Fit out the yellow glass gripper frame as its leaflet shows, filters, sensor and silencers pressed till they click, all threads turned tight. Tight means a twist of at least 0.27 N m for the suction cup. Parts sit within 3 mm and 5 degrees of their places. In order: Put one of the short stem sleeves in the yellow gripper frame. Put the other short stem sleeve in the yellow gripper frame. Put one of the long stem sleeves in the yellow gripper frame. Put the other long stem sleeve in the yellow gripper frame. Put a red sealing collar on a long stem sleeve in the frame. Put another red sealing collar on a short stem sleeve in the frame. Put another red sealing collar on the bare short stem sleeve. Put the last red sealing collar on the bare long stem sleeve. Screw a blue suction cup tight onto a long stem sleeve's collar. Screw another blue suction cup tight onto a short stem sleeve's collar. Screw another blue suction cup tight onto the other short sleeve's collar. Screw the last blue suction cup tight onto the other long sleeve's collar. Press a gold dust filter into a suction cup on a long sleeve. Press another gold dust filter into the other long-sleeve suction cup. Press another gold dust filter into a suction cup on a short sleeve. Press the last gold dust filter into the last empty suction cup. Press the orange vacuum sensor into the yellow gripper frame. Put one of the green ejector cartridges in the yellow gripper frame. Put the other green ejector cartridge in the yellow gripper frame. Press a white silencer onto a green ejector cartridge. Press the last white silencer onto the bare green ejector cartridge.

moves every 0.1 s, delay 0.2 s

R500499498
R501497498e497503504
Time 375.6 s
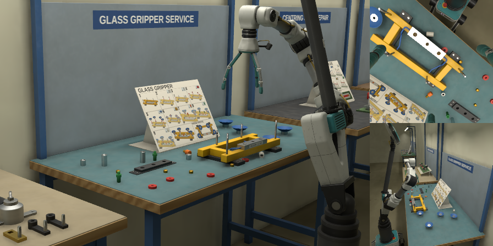C511 R565570803500600500446500416175t500404700i583548700m417548700e632525858

R502493498e491506507
R502487497501500501500e488505508
R503481497e487502507
R502475497e488497504
R502470497e488494502
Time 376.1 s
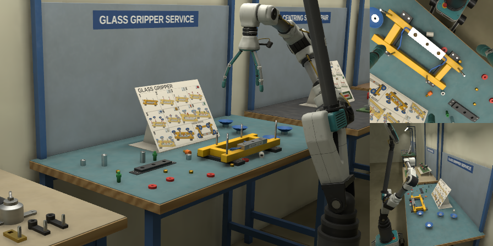C511 R566567803499600500446500416175t500404700i583548700m417548700e630526860

R501468498e490490500
R501469498e494487499
R501471498e497485498
R500473498e497485498
R499474499e498485498
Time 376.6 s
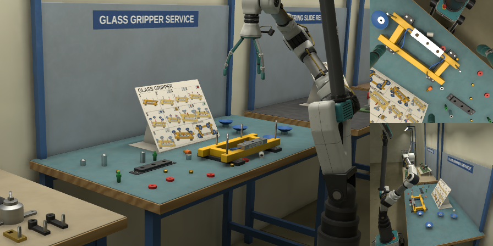C511 R566554802499600500446500416175t500404700i583548700m417548700e626522859

R500475498e499485498
R500475499e500484498
R500475499e501482498
R500473499e503479497
R500474498e504478497
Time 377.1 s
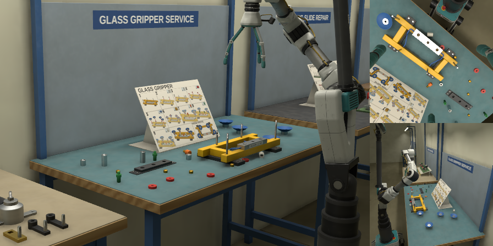C511 R566543802499600500446500416175t500404700i583548700m417548700e625514858

R500476498e504478497
R499476499e504478497
R499476499e504478498
R499474499e504476498
R500473499500500500500e504475498
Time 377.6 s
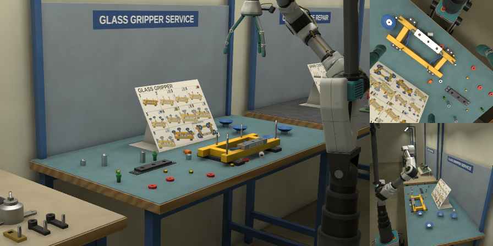C511 R566532802499600500446500416175t500404700i583548700m417548700e626504856

R500473499e504475498
R499474498e503476498
R499474499e503476498
R499475498e503477499
R500477499e503478500
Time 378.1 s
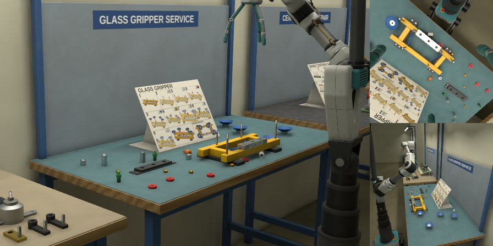C511 R566521803499600500446500416175t500404700i583548700m417548700e628493854

R500481499e502480502
R499487499e502484503
R499493498500500499500
hold
R500498498
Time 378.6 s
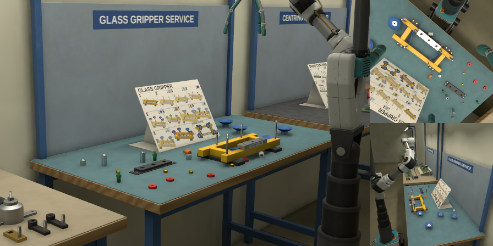C511 R565513803500600500446500416175t500404700i583548700m417548700e629483853

hold
hold
hold
hold
B501501501
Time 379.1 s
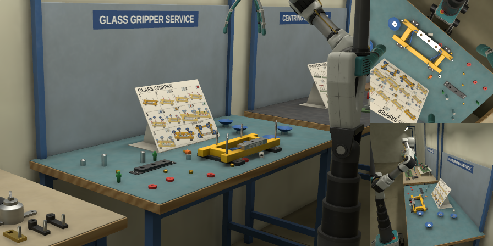C511 R565513803500600500446500416175t500404700i583548700m417548700e628482853

B502506503
B504514507
B507522511
B510530515
B513537518
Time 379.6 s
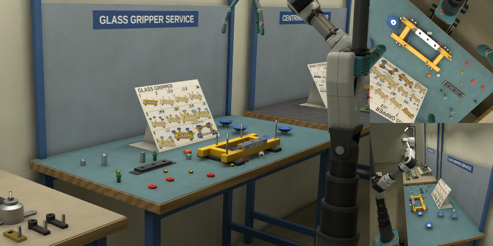C511 R562513800500600500447500415175t500404700i583548700m417548700e625482851

B514543521
B516548525
B517553528
B519557529
B520561531
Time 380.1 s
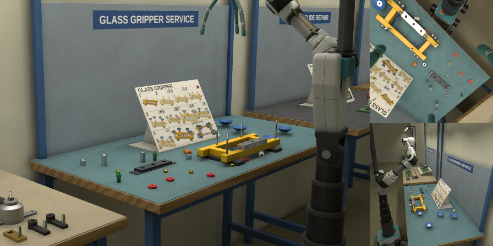C511 R539513775500600500454500411175t500404700i583548700m417548700e599482832

B520564533
B521565533
B521566534
B521566534
B521565533
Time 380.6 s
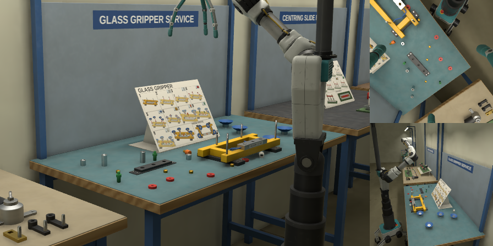C511 R508513737500600500465500406175t500404700i583548700m417548700e562482802

B520563532
B519560531
B518556529
B517552526
B515547524
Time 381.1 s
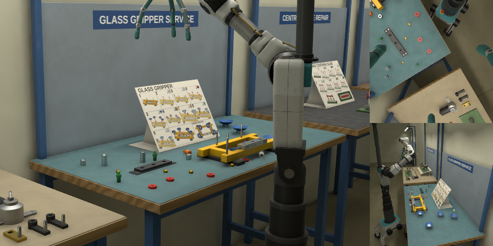C511 R483513695500600500477500403175t500404700i583548700m417548700e529482767

B513540521
B511533517
B509526513
B507519510
B504512506
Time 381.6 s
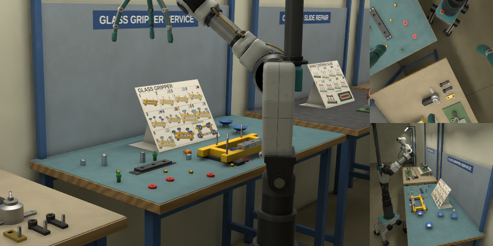C511 R470513665500600501485501401175t500404700i583548700m417548700e508482740

hold
hold
hold
hold
hold
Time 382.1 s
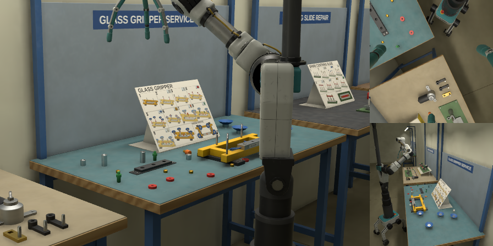C511 R468513660500600500487500401175t500404700i583548700m417548700e504482734

hold
hold
hold
hold
hold
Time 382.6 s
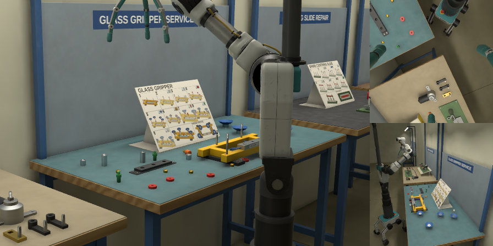C511 R468513661500600500487500401175t500404700i583548700m417548700e503482733

R502500500
R503506506e506500512
R504514515e514498522
R506523527e525495534
R508530537500501500500e532496542
R508536543e530505548
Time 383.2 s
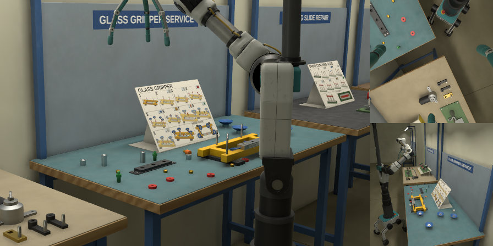C511 R468516664500600500487500401175t500404700i583548700m417548700e505482736

R509540547500501500500t500503500i498499500m502499500e524518550
R508542548500501500500t500508500i493496500m507496500e520527550
R508542548500502500500t500512500i490494500m510494500e520532548
R508541547t500511500i490494500m510494500e521534546
R509541548500502500500t500511500i491495500m509495500e523535543
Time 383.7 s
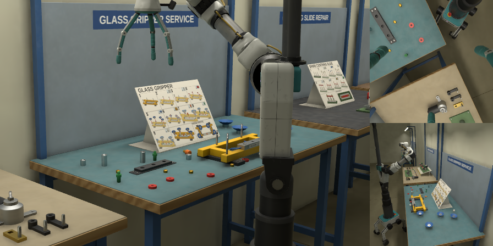C511 R472533684500600500485500401167t500410700i578545700m422545700e517485755

R509542548t500511500i490495500m510495500e527535542
R510542547501502500500t500511500i491495500m509495500
R510542547501502500500t500511500i491495500m509494500
R511541547t500511500i491494500m509494500
R512542547500502500500t500511500i491494500m510494500
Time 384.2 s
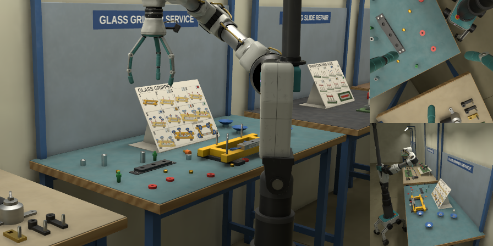C511 R475551705500600500483500402131t500429700i562536700m438536700e528500774

R513542547t500511500i490494500m510495500
R514542546501502500500t500511500i490495500m510495500
R515542546501502500500t500511500i490495500m510494500
R515542545501502500500t500512500i490494500m510494500
R516542545501502500500t500512500i490494500m510494500
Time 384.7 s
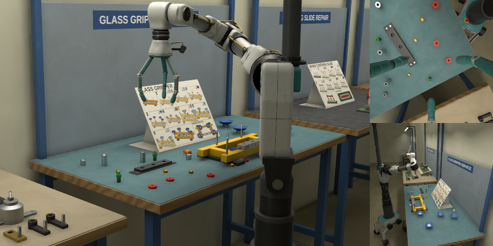C511 R480570726500600500480500402095t500447700i547527700m453527700e543516787

R517543544501502500500t500512500i490494500m510494500
R518543544501502500500t500512500i489494500m511494500
R520543544500502500500t500512500i489494500m511494500
R520543544500502500500t500513500i489494500m511494500
R521542543t500506500i490494500m510494500
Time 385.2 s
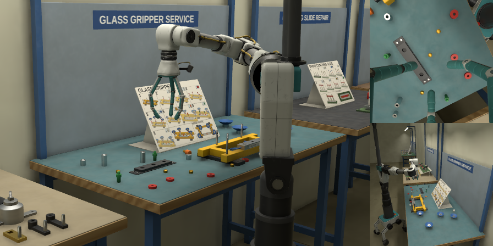C511 R488590746500600500477500403058t500466700i532518700m469518700e562531794

R521543543501502500500t500505500i495497500m505497500
R521543543t500503499i497498499m503498499
R522543543501502501500t500502500i499499500m501499500
R522542543
R522542542
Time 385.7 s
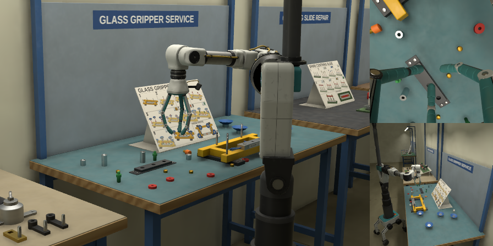C511 R496609766501600499475499403033t500478699i520512699m480512699e581541794

R521540541501501500500
R519537538e524512493
R515530531501501500500e518511495
R511522522e514510496
R507512512
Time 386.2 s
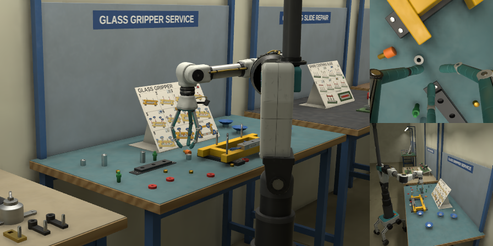C511 R505627784501600499473499404033t500477700i520511700m480511700e596544792

R504505505
hold
hold
hold
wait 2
R501498498
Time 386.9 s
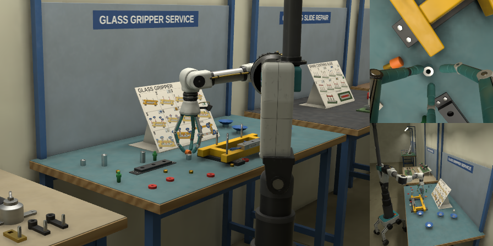C511 R508632789500600500473500404033t500477700i520511700m480511700e599547791

R501497497
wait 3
R500505502
R499512505
R499518505500501500500
R499519503
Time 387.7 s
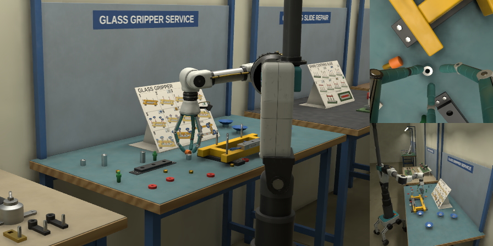C511 R507632788500600500473500404033t500477700i520511700m480511700e599547791

R500514500
hold
hold
Rt500504500i497498500m503499500
Rt500506500i495497500m505497500
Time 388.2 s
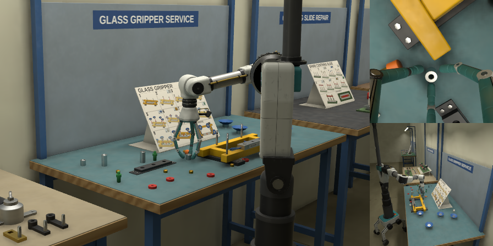C511 R507639790500600500472500404033t500477700i520511700m480511700e597546791

Rt500506500i495497500
Rt500506500i495497500m505497500
Rt500506500i495497500m505497500
Rt500502500i495497500m505497500
Rt500504498i495497498m505497498
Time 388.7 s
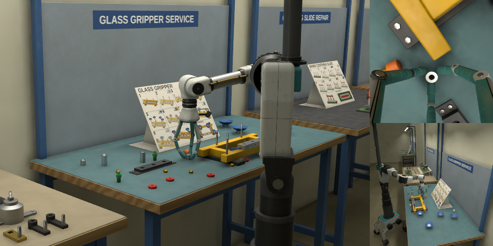C511 R507639790500600500472500404020t500484700i515508700m485508700e597546791

Rt500508497i490494496m510494496
hold
Ri491495496m509495496
hold
hold
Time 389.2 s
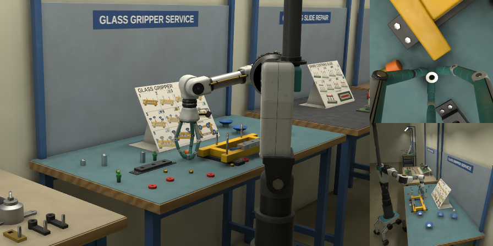C511 R507639790500600500472500404017t500486700i513508700m487507700e597546791

R501490499
R502480499
R506467502
R512458506e518505495
R524455514e527509491
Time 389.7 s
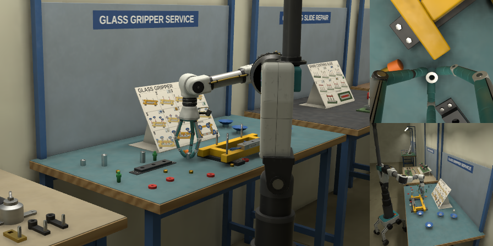C511 R507636790500600500472500404017t500486700i513508699m486507699e598546791

R536456521e535511487
R545459526e541513483
R549462528
R548466528
R544470526e531496485
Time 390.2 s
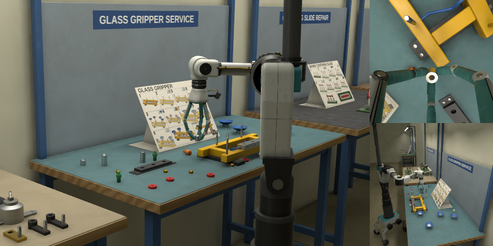C511 R518618797499600500472500404017t500486700i513508699m486507699e610550787

R534482520e525492488
R524495513e518494491
R513501507
hold
hold
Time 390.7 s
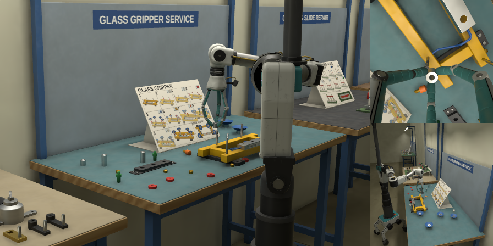C511 R535609807499600500472500404017t500486700i513508699m486507699e623550780

hold
hold
hold
Ri492494497m510496497
R499499499
hold
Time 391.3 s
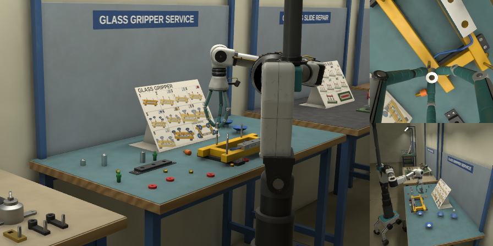C511 R537609808500600500472500404017t500486700i513508699m486507699e624550779

hold
hold
hold
R500502501
R501506504
R501508504m508494497
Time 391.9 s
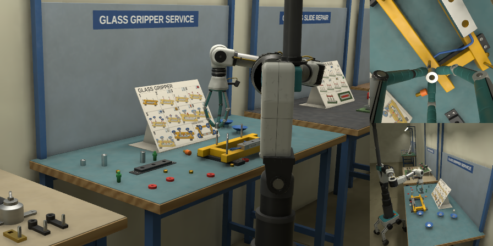C511 R536609808500600500472500404017t500486700i514507699m487508699e623550780

R501509502
R500513500
R500519499
R500526499e501504499
R500530499
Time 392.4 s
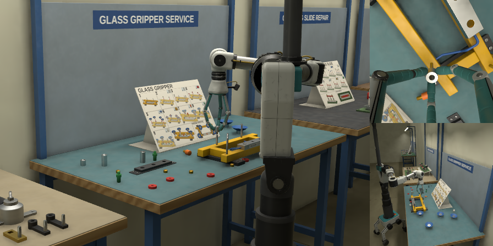C511 R536614809500600500472500404017t500486700i514507699m487508699e623549780

R500530498
R501525498t500505498i493496498m507496498
R500516499t500502499i498499499m502499499
R500507499t500499500i501500500m499500500
Rt500499500i501500500m499501500
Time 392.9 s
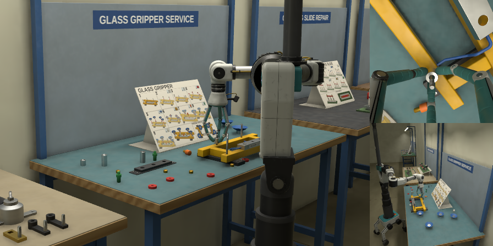C511 R537627809500600500472500404017t500486699i514508700m486508700e624550779

Rt500498500i502501500m498501500
Rt500497500i502501500m498501500
Rt500495500i504502500m496502500
Ri502501500m498501500
Ri501501500
hold
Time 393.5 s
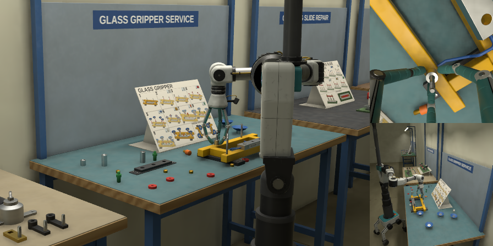C511 R536628810500600500472500404027t500481699i518510700m482510700e624550779

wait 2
R498488498
R493479496
R478477490e483500510
R462482484e469499517
R447490480e458496522
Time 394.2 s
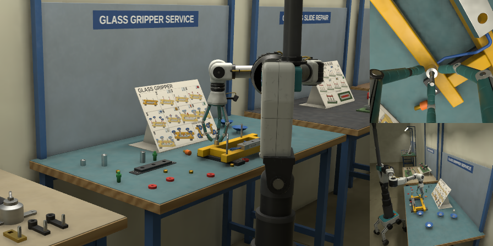C511 R535624809500600500472500404028t500479699i518510700m482510700e623549780

R440496478t500498500i502501500m498501500e449490524
R437499477e446490522
R437500476
R437500476
R437500475
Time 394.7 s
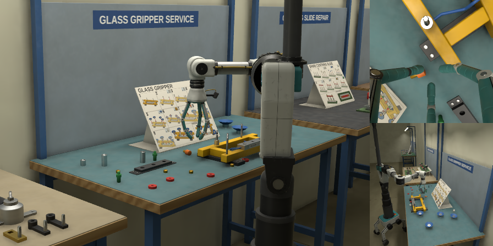C511 R512621801501600500472500404032t500478700i520511700m480511700e606547789

R438500475
R438500475
R438500476
R438500476
R438500476
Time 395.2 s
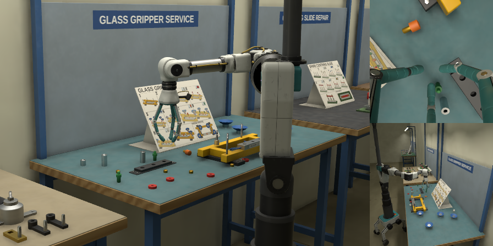C511 R484622791501600500472500404032t500477700i520511700m480511700e578541795

R438500475
R438500475e438491487
R438500475
R438500476
R438499476
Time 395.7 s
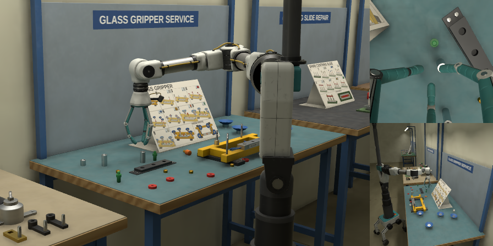C511 R456623782501600499472500404032t500477700i520511700m480511700e549538792

R438500476
R438500476e441499465
R438500475
R439501476
R443506477
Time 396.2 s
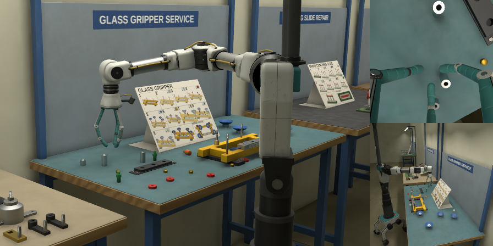C511 R428623772501600499472500404032t500477700i520511700m480511700e522536781

R450512480
R466517485
R482520491
R494515497
R500507499
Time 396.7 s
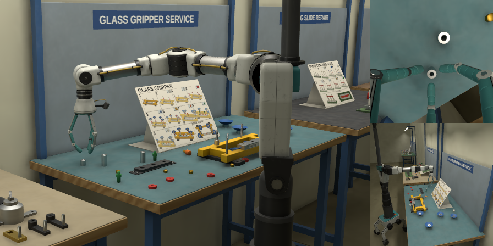C511 R406628764501600499472500404032t500477700i520511700m480511700e499540761

hold
hold
hold
hold
hold
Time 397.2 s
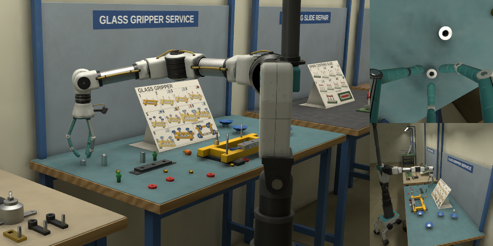C511 R405631764500600500472500404032t500477700i520511700m480511700e497543759

hold
R503497499
hold
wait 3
R499503497
R497507496
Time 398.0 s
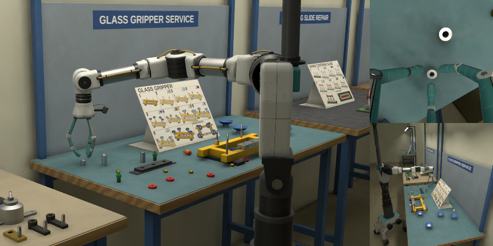C511 R406631764500600500472500404032t500477700i520511700m480511700e497542759

R496512496
R497514496501500501500e492507490
R499514498
R501512498
R501508498
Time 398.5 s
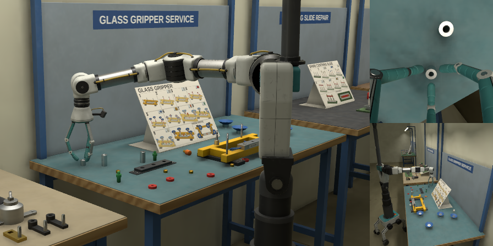C511 R404636764500600500472500404032t500477700i520511700m480511700e495544757

hold
hold
Rt500503500i497498500m503499500
R502498499t500505500i495497500m505497500
Rt500505500
Rt500505500i495497500m505497500
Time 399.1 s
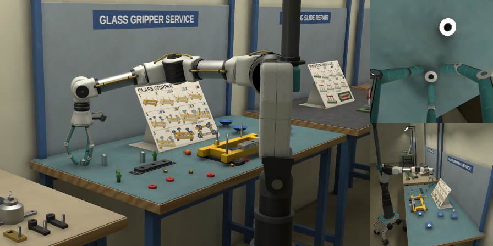C511 R404639763500600500472500404031t500478700i520511700m481511700e495546756

Rt500505500i495497500m505497500
Rt500505500i495497500m505497500
Rt500503499i496498498m504498498
Rt500506497i491495496m509495496
Rt500507497i490494496m510495496
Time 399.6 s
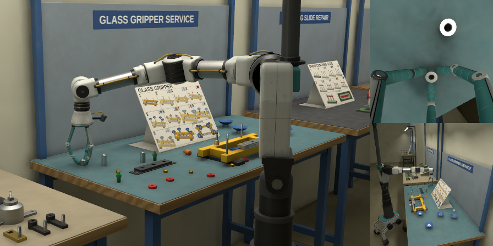C511 R404639764500600500472500404019t500484700i514508701m486508700e495546756

Rm509495497
hold
hold
R502490498
R503480499
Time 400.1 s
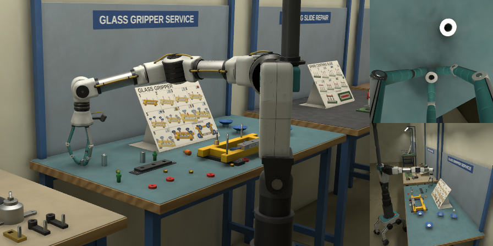C511 R404639764500600500472500404017t500485699i513508700m487507700e495546756

R509468502
R518463507500501500500
R534466516500504500500
R548474523500506500500e544483545
R557483528499508500500e551487547
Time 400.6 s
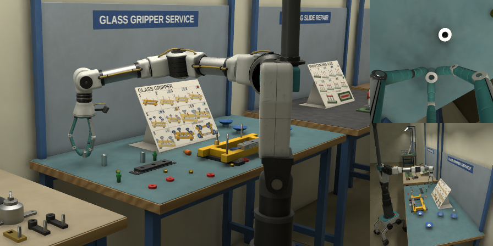C511 R407629765499600501471500404017t500485699i513508700m487507700e498541761

R560488528499508499500e555492543
R561491528499509499500e554495538
R561491528500510499500
R561490529500511499500
R562491529500512499500
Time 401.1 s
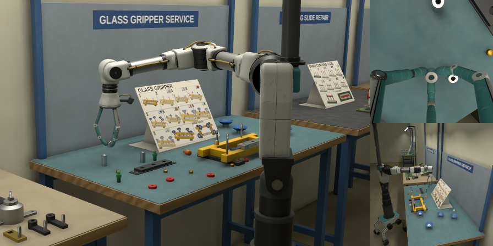C511 R431623777499600500460500408017t500485699i513508700m487507700e521535780

R561491529499512499500
R561491529499512500500
R561491529500513499500
R561491529500513499500
R560491529500513499500
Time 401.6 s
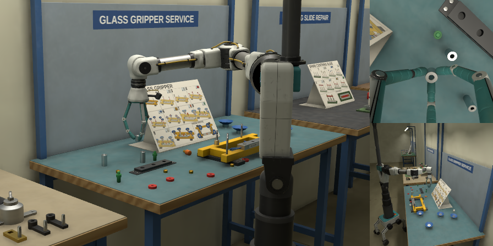C511 R458619790499600500444499417017t500485699i513508700m487507700e548536792

R560492528500513500500
R561491528500514500500
R561491528500514499500
R561491529500514499500e553512494
R560491529500514499500e550513493
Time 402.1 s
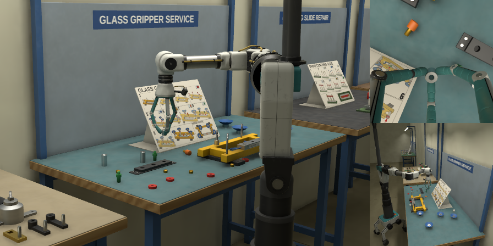C511 R484616803499600500429499430017t500485699i513508700m487507700e575540795

R560492529500513500500e551515490
R561492529500513500500e548516488
R561492529500513499500
R561491529500513499500
R560491529500512499500
